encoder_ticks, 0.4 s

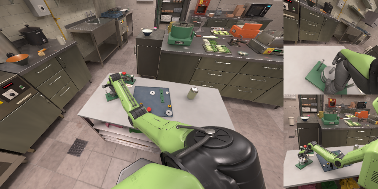R joints 45 -6 61 -68 3, 712 -76 59, 0 11 -99, 100 3 0, 34, tips 15 13 110, 15 80 110, 6 44 70, -10 40 64. Torso joints 578. Head -28 49. Camera 119 -37 633, 58 -31 -75, -48 -88 0
2555,1978,2740,1271,2085,34,15,13,110,15,80,110,6,44,70,-10,40,64,578,1725,2600

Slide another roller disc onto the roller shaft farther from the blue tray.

2554,1978,2747,1265,2085,34,15,13,110,15,80,111,6,44,75,-10,40,66,578,1726,2600
